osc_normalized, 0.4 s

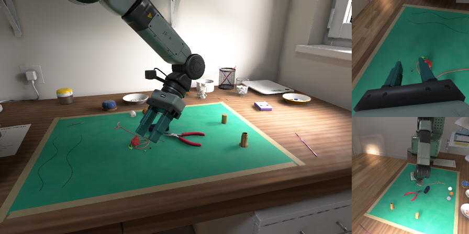R 466 37 47, -61 -36 -70, -51 86 0, 44. Camera 411 -501 327, 22 89 -40, 97 -24 -1

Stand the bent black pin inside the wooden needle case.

[-0.002, 0.001, -0.010, 0.000, 0.000, 0.000, 0.06]
